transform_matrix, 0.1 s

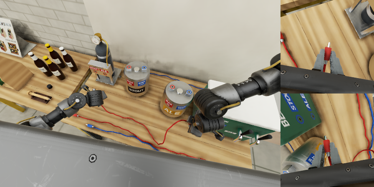R 363 -213 956, 27 -5 -96, -92 29 -27, 16. L 456 352 869, 39 34 -86, 70 -71 4, 15. Base. Camera 116 12 1600, 50 9 -86, 18 -98 0
right matrix: -0.297 -0.917 0.267 0.363 -0.954 0.294 -0.053 -0.213 -0.030 -0.270 -0.962 0.956; gripper: 0.016
left matrix: 0.601 0.699 0.388 0.456 0.613 -0.715 0.336 0.352 0.512 0.035 -0.858 0.869; gripper: 0.015
base: 0.000 0.000 0.000

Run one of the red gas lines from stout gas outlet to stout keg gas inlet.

right matrix: -0.329 -0.901 0.284 0.389 -0.936 0.350 0.026 -0.163 -0.123 -0.258 -0.958 0.974; gripper: 0.000
left matrix: 0.657 0.627 0.418 0.470 0.553 -0.778 0.298 0.367 0.512 0.035 -0.858 0.874; gripper: 0.000
